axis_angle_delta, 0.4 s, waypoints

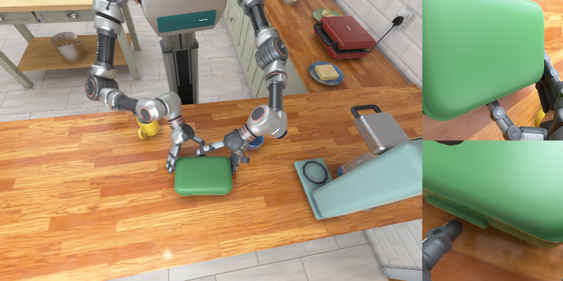R 668 -141 38, 70 18 -70, 20 -98 -5, 104, tips 0 -42 145, 23 101 131, 0 80 139, -23 102 129. L 719 -73 87, 8 -71 -70, -34 -68 65, 126, tips 0 76 145, 23 -88 139, 0 -89 139, -23 -84 142. Base. Camera 983 -212 742, -46 20 -86, 33 94 5

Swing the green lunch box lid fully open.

right position: 0.2 1.8 0.1; rotation: 0.17 -0.02 0.99 4.2; gripper: 8.9; thumb: 0.0 0.0 0.0; index: 0.0 0.3 -0.3; middle: 0.0 -7.9 -0.4; ring: 0.0 0.0 0.0
left position: -1.0 -2.0 0.0; rotation: -0.87 0.33 -0.36 5.0; gripper: 12.6; thumb: 0.0 0.0 0.0; index: 0.0 4.9 1.4; middle: 0.0 5.1 1.5; ring: 0.0 2.9 1.0
base: 0.0 0.0 0.0
